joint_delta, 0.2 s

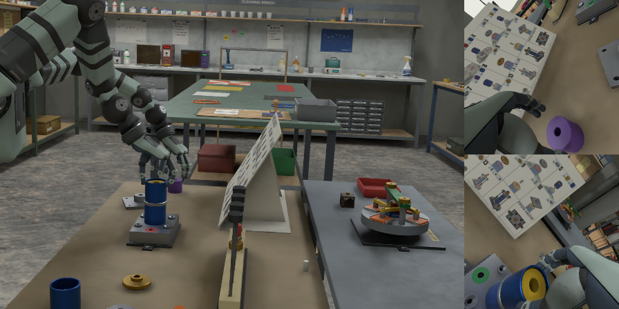R joints 137 -13 47 117 52 4 46, 446 -19 143, 0 0 -100, 96 -27 0, 48, tips 13 7 104, 20 67 105, 5 68 105, -8 37 47. L joints 113 58 34 80 17 -29 -98, 538 374 65, 0 -1 -100, -70 71 0, 63, tips 13 -2 104, 20 -77 105, 6 -77 105, -9 -34 55. Torso joints 709. Base. Camera 334 -1346 502, 22 95 -21, 98 -21 4

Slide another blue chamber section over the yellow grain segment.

R494505504501508504499486t500513499i499494499m500494499r500500500 L499500500500499500500501t500500500i500500500m500500500r500501499 B500500500
